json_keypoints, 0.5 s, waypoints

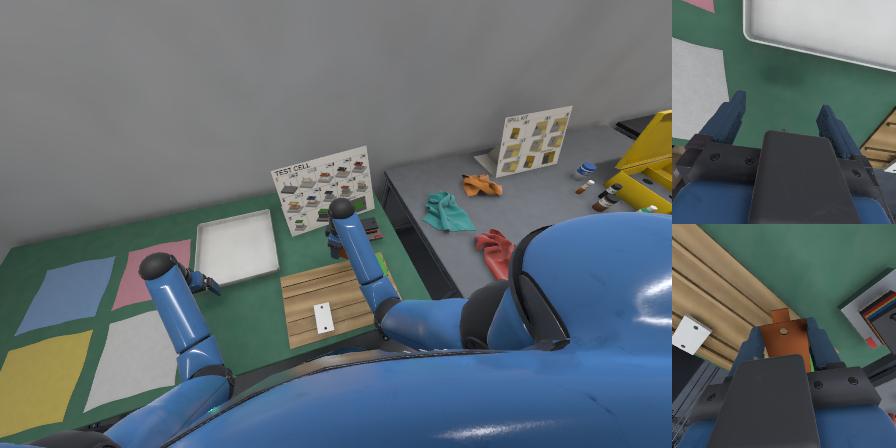R 489 -152 925, 0 3 -100, 78 -63 -2, 56. L 465 336 907, 0 0 -100, -1 -100 0, 94. Base. Head -17 54. Camera 100 -22 1657, 55 -17 -81, -30 -95 0
{"right": {"points": [489.0, -155.7, 1045.4, 459.3, -127.9, 926.3, 518.4, -175.5, 924.6]}, "left": {"points": [464.4, 336.4, 1027.2, 464.0, 279.4, 907.2, 465.2, 393.4, 907.2]}, "base": [0.0, 0.0, 0.000], "head": [-0.302, 0.951]}

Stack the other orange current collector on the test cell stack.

{"right": {"points": [579.8, -268.7, 1050.8, 545.7, -254.4, 931.0, 617.5, -266.1, 931.2]}, "left": {"points": [464.2, 336.4, 1027.3, 463.9, 279.4, 907.3, 465.0, 393.4, 907.3]}, "base": [0.0, 0.1, 0.000], "head": [-0.303, 0.951]}
